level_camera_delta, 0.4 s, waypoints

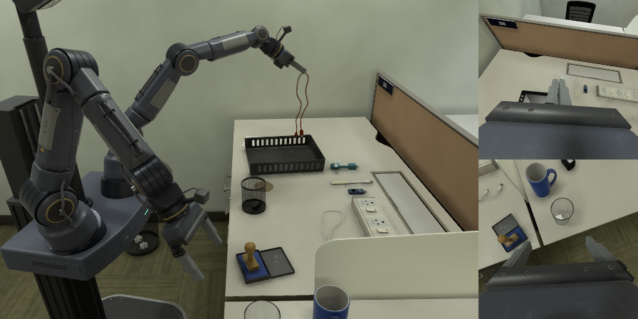R -88 573 643, 48 87 -14, -28 0 -96, 110. L 242 349 1456, 80 59 9, 10 2 -100, 2. Camera 796, -1 45 89, 100 3 0

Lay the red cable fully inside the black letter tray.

R500500500 L501501599500483485498
